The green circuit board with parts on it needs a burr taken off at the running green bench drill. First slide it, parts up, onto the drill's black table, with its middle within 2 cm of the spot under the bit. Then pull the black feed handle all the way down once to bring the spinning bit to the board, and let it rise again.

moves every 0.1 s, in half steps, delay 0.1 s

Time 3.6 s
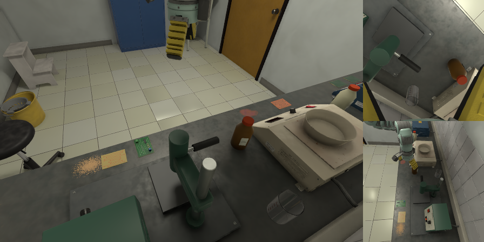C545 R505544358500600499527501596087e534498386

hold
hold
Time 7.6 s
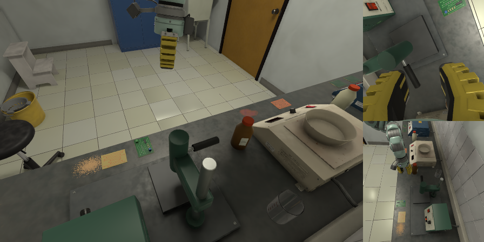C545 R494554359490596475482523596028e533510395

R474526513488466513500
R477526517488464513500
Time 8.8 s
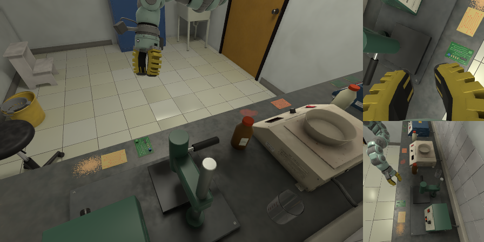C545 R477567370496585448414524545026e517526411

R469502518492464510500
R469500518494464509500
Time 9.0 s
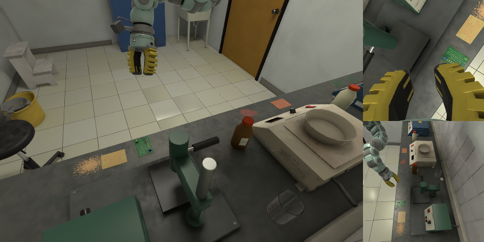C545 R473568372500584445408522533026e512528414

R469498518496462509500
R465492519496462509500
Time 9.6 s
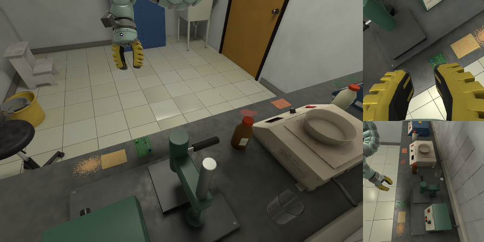C545 R462566378515582444401511490026e493527420

R463490519496464509500
R467490519496464509500
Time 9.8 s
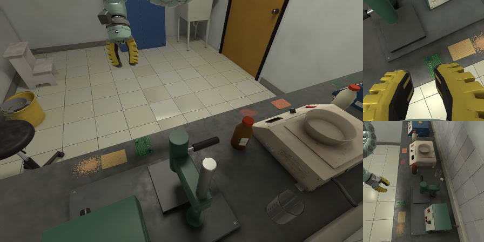C545 R459565380518582445402509480026e490526422

R467490519496464509500
R471492518498468509500
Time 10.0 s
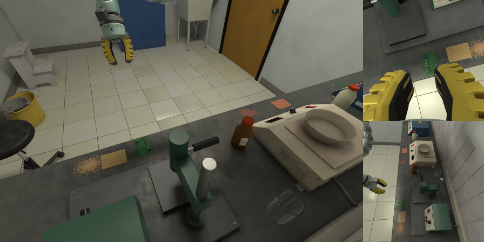C545 R455564383524581447407504464026e480523425

R476492513497476507500
R485496507499484504500
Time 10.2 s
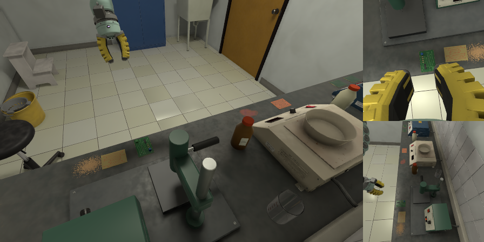C545 R452563384527582449411501455026e476521426

R493498503
hold
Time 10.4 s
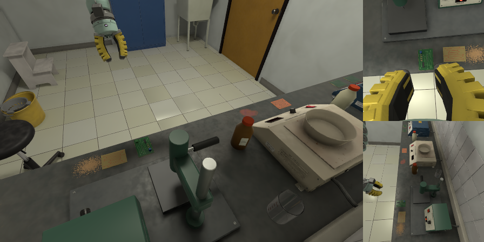C545 R451563385528582450412500452026e474520426

R500502500500500500500
R500500500
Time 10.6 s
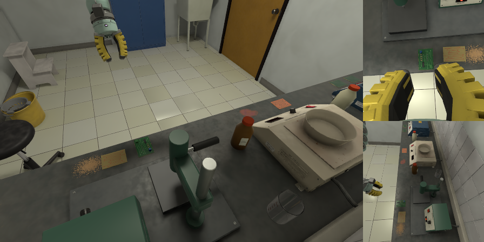C545 R451563385528582450412500452026e474520426

hold
hold
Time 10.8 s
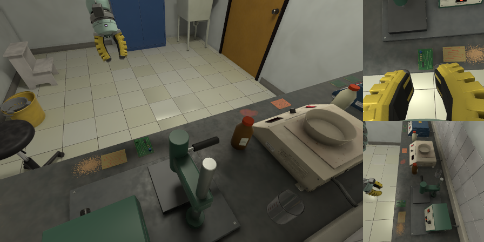C545 R451563385528582450412500452026e475520426

hold
hold
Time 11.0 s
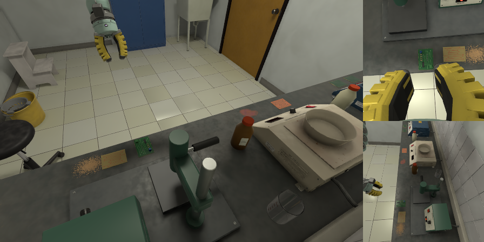C545 R451563385528582450412500452026e475520426

hold
hold
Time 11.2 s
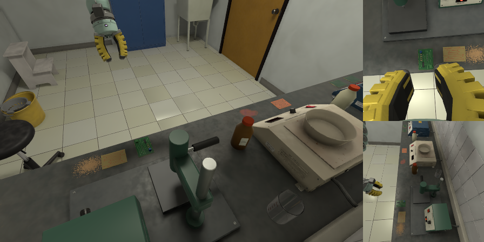C545 R451563385528582450412500452026e475520426

hold
hold
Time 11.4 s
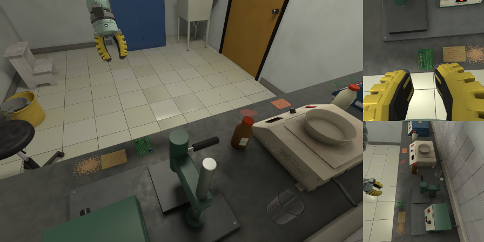C545 R451563385528582450412500452026e475520426

hold
hold
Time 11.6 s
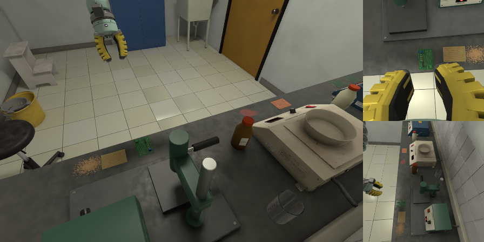C545 R451563385528582450412500452026e475520426

hold
hold
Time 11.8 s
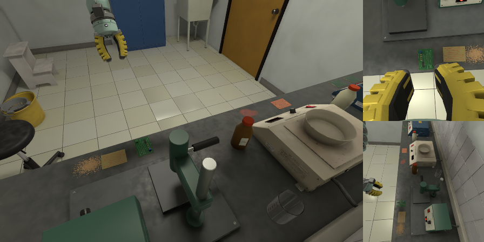C545 R451563385528582450412500452026e475520426

hold
R500504500
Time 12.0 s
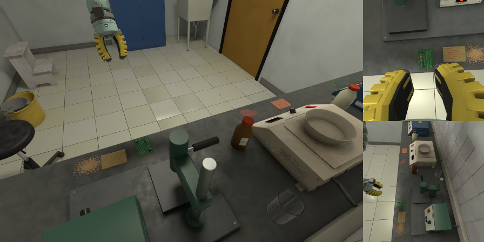C545 R451563385528582450412500452026e475520426

R500510500e502510498
R500518500e502520498
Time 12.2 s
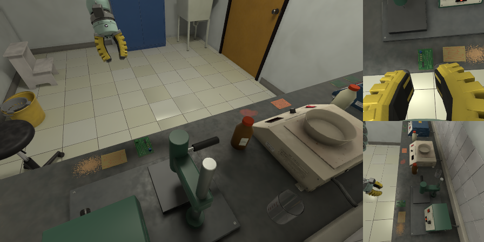C545 R451564385528582450412500452026e475521426

R500526500e500528500
R500532500e500534500
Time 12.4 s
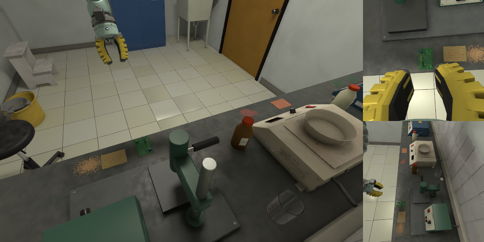C545 R451567385528582450412500452026e475524426

R500540500e500540500
R500548500e500544500
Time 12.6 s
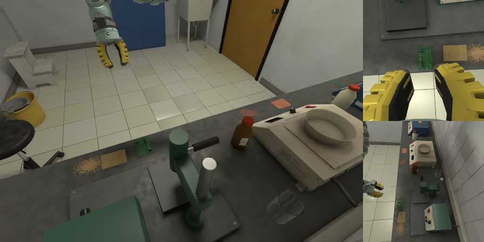C545 R451570385528582450412500452026e475526426

R500552500e500546500
R500552500e500546502
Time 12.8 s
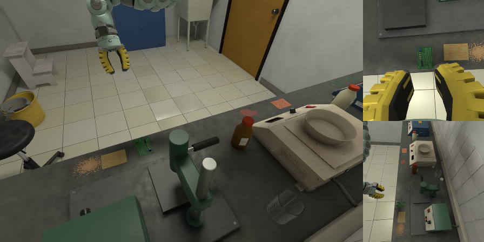C545 R451577384528582450412500452026e475533426

R500546502e500544502
R500540500e502542500
